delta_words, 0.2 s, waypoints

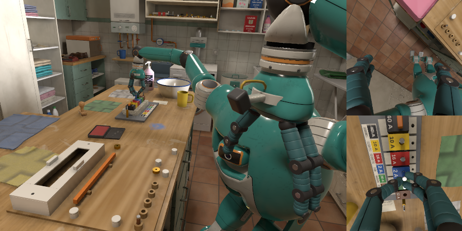R -200 380 1307, -5 100 -2, -98 -5 19, 0, tips 0 -10 145, 12 10 147, -12 4 145. L 140 193 288, 0 100 0, -46 0 89, 126, tips 0 75 145, 12 -74 147, -12 -74 147. Base. Camera 485, 2 36 93, 100 -5 0

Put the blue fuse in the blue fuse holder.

R down 1t500505498i500493497m500500500 B500500500
